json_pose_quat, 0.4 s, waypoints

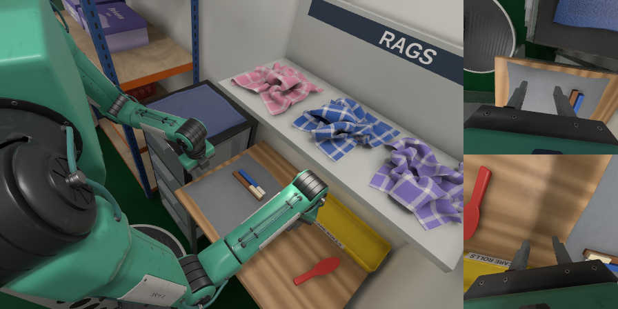R 569 -255 863, 0 0 -100, -61 79 0, 44. L 396 38 881, 17 3 -98, 97 19 17, 52. Base. Camera 188 -430 1575, 38 54 -76, 87 -48 9
{"right": {"position": [0.569, -0.255, 0.863], "rotation": [0.001, -0.322, 0.947, 0.000], "gripper": 0.044}, "left": {"position": [0.396, 0.038, 0.881], "rotation": [0.055, 0.631, 0.771, 0.067], "gripper": 0.052}, "base": [0.000, 0.000, 0.000]}

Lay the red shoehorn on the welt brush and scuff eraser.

{"right": {"position": [0.572, -0.357, 0.863], "rotation": [0.003, -0.085, 0.996, 0.000], "gripper": 0.046}}
